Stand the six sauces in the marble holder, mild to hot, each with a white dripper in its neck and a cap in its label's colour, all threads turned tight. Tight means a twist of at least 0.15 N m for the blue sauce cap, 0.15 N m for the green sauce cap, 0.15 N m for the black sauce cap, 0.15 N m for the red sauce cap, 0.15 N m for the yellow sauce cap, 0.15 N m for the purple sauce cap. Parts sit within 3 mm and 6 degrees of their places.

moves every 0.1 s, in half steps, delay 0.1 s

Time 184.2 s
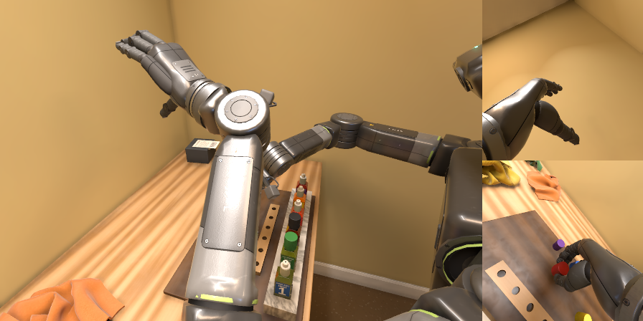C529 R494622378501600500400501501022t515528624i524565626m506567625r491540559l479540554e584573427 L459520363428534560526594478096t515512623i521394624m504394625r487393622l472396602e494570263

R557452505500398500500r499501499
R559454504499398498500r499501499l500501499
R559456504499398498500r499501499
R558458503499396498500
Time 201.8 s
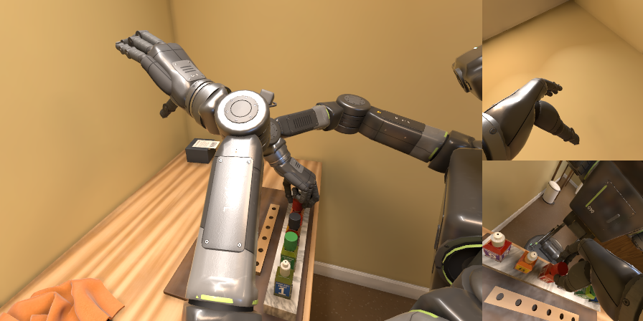C529 R538607382500600501591500459022t515528625i524565625m506566625r490540564l479539558e581559422 L459520363428534560526594478096t515512623i521394624m504394625r487393622l472396602e493571263

R504498502500614500500t502522493i498488497m499489496r500500497l501501498e568494566
R504498502498622501500r500500497l500500498
R503498501498624501500t503522493r500500497l500500498e590478565
R503498501498624501500l500500498
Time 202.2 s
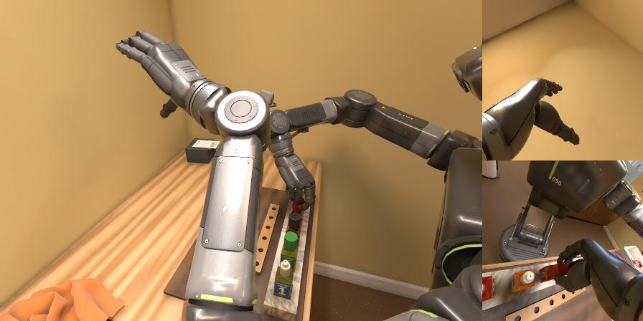C529 R538607382501600502552501414021t515529624i524565625m506565625r490540561l479540555e593558434 L459520363428534560526594478096t515512623i521394624m504394625r487393622l472396602e493571263

R503498501499622503500r500501497l500501498e591454538
R503498501499620503500e587434520
R504498500499608503500e570412495
R504498500498594501500i498488496r500501499l500501499
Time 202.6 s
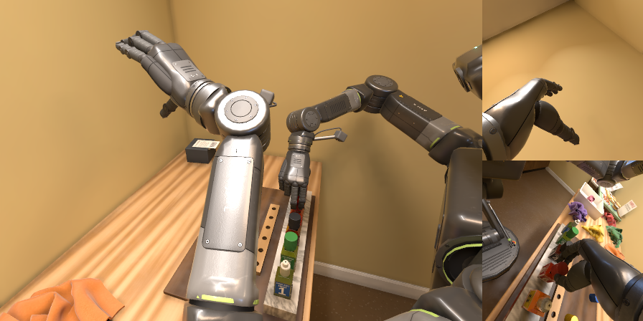C529 R538607382501600501457502410021t515529624i524565626m506565625r490541557l479540552e612548442 L459520363428534560526594478096t515512623i521394624m504394625r487393622l472396602e494571263

R502498499498588501500e528376434
R502498496501580502500
R503498498501574502500r499501499e494350347
R503498498500572500500
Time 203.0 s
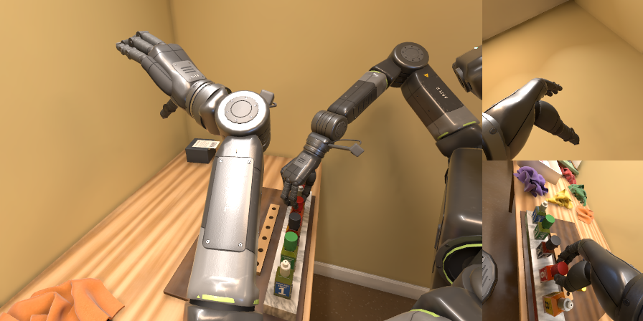C529 R538607382501600500411501453021t515529624i524564625m506565625r490542557l478541551e618524429 L459520363428534560526594478096t515512623i521394624m504394625r487393622l472396602e493571263

R503498501500564500500
R504498502500548500500e482448347
R504498502500534500500e491480419
R502498503500528500500e495494465
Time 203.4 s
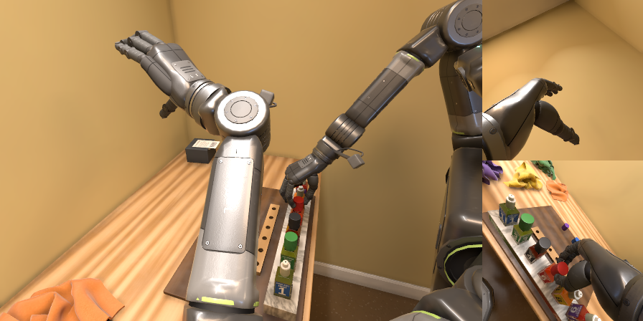C529 R538607381501600500400501496021t515529624i524564625m506565625r490542556l478541551e615502391 L459520362428534560526594478096t515512623i521394624m504394625r487393622l472396602e494571263

R503498501500526500500
R502498499498526501500e499502505
R503498498501526502500e499504517
R502498499500526500500e496506516
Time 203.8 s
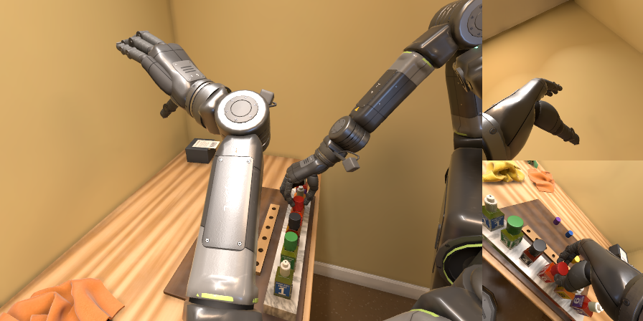C529 R538607382501600499401501515021t515529624i524564625m506565625r490542556l478541551e614501387 L459520363428534560526594478096t515512623i521394624m504394625r487393622l472396602e493571263

R503498501500526500500e492504507
R503498501500530500500e491506508
R502498499500560500500e475514517
R502500499500596500500e451530527
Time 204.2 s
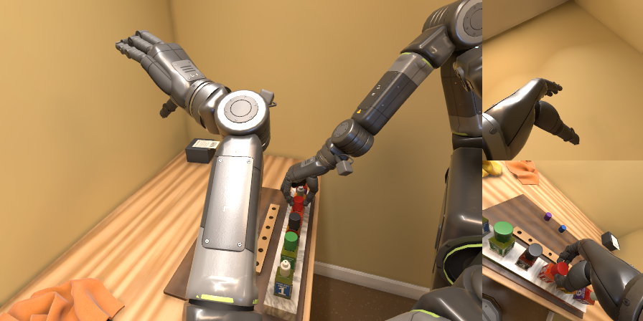C529 R538607382500600499406501534021t515529624i524564625m506565625r490542556l478541551e613502390 L459520363428534560526594478096t515512623i521394624m504394625r487393622l472396602e494570263

R502498499500614500500e430546531
R502498499500614500500e420558530
R503498498500596500500e427560530
R504498500500574500500e439558530
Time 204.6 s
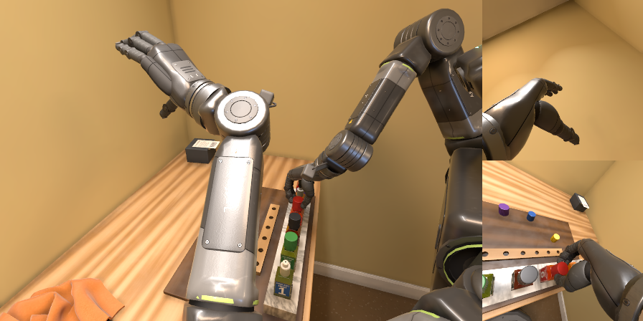C529 R538607382499600499453501588021t514529624i524564625m506565625r490542556l478541551e601510396 L459520363428534560527594478096t515512623i521394624m504394625r487393622l472396602e493571263

R505498501499562498500e446560530
R504498500499562498500e449562528
R503500501500562500500t510522493i498490497m500487495r500501500e451566527
R503500501502560499500e455568527
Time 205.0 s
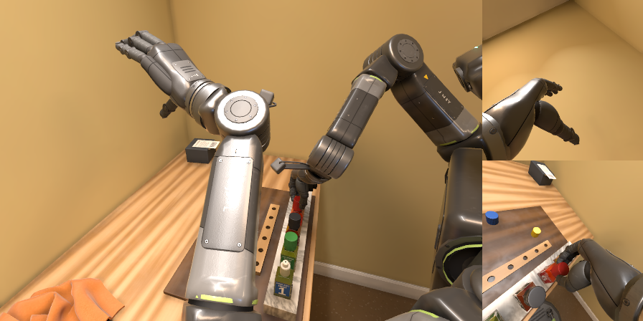C529 R538607382499600499501501600021t509529624i524563625m506567625r490542556l478541551e590522403 L459520363428534560526594478096t515512623i521394624m504394625r487393622l472396602e493571263

R505500501499540498500
Rt513523493
R506498499500504500500
Rt515523492m498486494
